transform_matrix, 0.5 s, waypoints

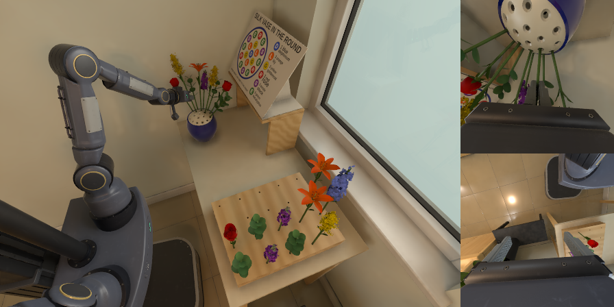R 282 -376 409, 0 0 -100, 0 100 0, 110. L 408 615 167, 53 62 -58, -84 46 -27, 5. Base. Camera 458 -298 806, 8 63 -77, 98 -20 -6
right matrix: -1.000 0.000 -0.002 0.282 0.000 1.000 0.000 -0.376 0.002 0.000 -1.000 0.409; gripper: 0.110
left matrix: -0.098 -0.843 0.529 0.408 -0.631 0.463 0.622 0.615 -0.770 -0.273 -0.577 0.167; gripper: 0.005
base: 0.000 0.000 0.000

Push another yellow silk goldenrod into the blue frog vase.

right matrix: -1.000 0.000 -0.002 0.282 0.000 1.000 0.001 -0.376 0.002 0.001 -1.000 0.409
left matrix: -0.098 -0.843 0.528 0.413 -0.631 0.463 0.622 0.608 -0.770 -0.272 -0.578 0.138; gripper: 0.000
